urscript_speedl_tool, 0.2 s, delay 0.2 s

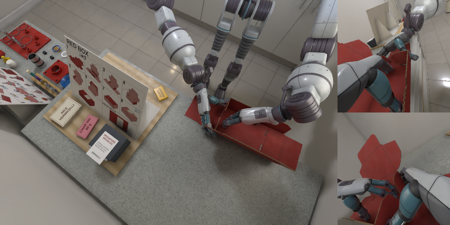R 245 740 269, 83 34 -45, -47 -2 -88, 119, tips 20 -38 136, 29 157 132, 6 147 143. L 323 750 245, -3 100 -1, 100 3 3, 119, tips 21 13 152, 30 -130 154, 6 -131 154. Base. Camera 1620, -2 93 37, 100 2 0

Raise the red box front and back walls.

speedl(in_tool([0.039, 0.002, -0.007, 0.00, 0.00, 0.00]), a=5) # right
rq_move(0) # right
set_thumb([0.000, 0.000, 0.000]) # right
set_index([0.000, 0.009, -0.005]) # right
set_middle([0.000, 0.000, 0.000]) # right
speedl(in_tool([0.000, 0.000, 0.000, 0.00, 0.00, 0.00]), a=5) # left
rq_move(25) # left
set_thumb([0.002, 0.013, -0.005]) # left
set_index([0.000, 0.000, 0.000]) # left
set_middle([0.000, 0.000, 0.000]) # left
set_base([0.000, 0.000, 0.00])
